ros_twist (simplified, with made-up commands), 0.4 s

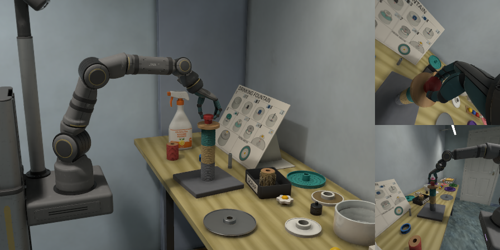R 560 -5 275, -1 0 -100, 98 -20 -1, 32, tips 13 18 104, 18 63 105, 3 62 105. Base. Camera -49 -1522 722, 31 91 -28, 94 -33 0

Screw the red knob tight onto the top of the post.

twist: {linear: {x: 0.003, y: 0.001, z: -0.002}, angular: {x: 0.01, y: -0.01, z: -1.83}}
gripper: {position: 0.017}
thumb: {thumb_x: 0.000, thumb_y: 0.000, thumb_z: 0.000}
index: {index_x: 0.000, index_y: 0.000, index_z: 0.000}
middle: {middle_x: 0.000, middle_y: 0.000, middle_z: 0.000}
cmd_vel: {linear: {x: 0.000, y: 0.000}, angular: {z: 0.000}}
